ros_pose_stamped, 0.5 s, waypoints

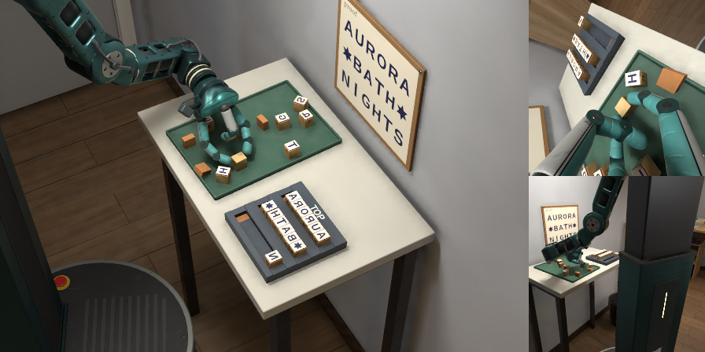R 407 52 48, 36 -65 -67, -32 59 -74, 39, tips 0 30 107, 23 13 153, -23 13 153. Base. Camera 391 -1190 1357, 4 67 -74, 100 -8 -2
pose: {position: {x: 0.4068, y: 0.0519, z: 0.0476}, orientation: {x: -0.225, y: 0.887, z: -0.392, w: 0.101}}
gripper: {position: 0.0389}
thumb: {thumb_x: 0.0000, thumb_y: 0.0296, thumb_z: 0.1066}
index: {index_x: 0.0233, index_y: 0.0134, index_z: 0.1527}
middle: {middle_x: -0.0232, middle_y: 0.0134, middle_z: 0.1526}
base: {forward: 0.0000, left: 0.0000, turn_left: 0.000}

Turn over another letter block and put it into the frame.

pose: {position: {x: 0.4067, y: 0.0523, z: 0.0406}, orientation: {x: -0.225, y: 0.887, z: -0.391, w: 0.101}}
gripper: {position: 0.0391}
thumb: {thumb_x: 0.0000, thumb_y: 0.0295, thumb_z: 0.1067}
index: {index_x: 0.0234, index_y: 0.0138, index_z: 0.1530}
middle: {middle_x: -0.0232, middle_y: 0.0140, middle_z: 0.1527}
